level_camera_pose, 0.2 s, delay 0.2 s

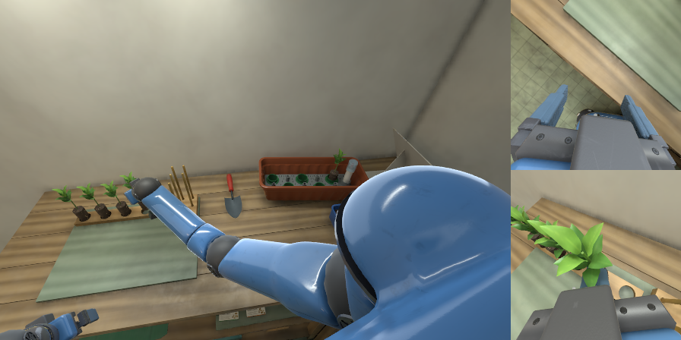R -450 641 557, -57 64 51, 66 0 75, 3. L -446 645 122, -26 91 33, 78 0 62, 94. Base. Camera 792, 0 68 73, 100 0 0
R388660389443564551566500575003 L389661280474591533578500562094 B500500500

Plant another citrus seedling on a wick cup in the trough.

R406650380445564554571500571005
